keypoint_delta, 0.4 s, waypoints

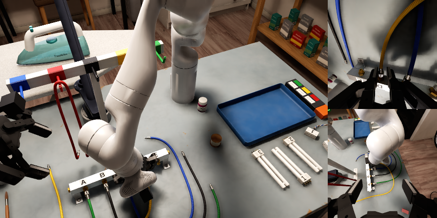R -226 436 302, 64 75 15, 22 1 -98, 85. L -70 722 424, 14 93 34, -88 27 -39, 20. Camera 779, 0 73 68, 100 1 0

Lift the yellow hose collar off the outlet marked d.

R500500500499500504501500495 L505500502488502494500501500
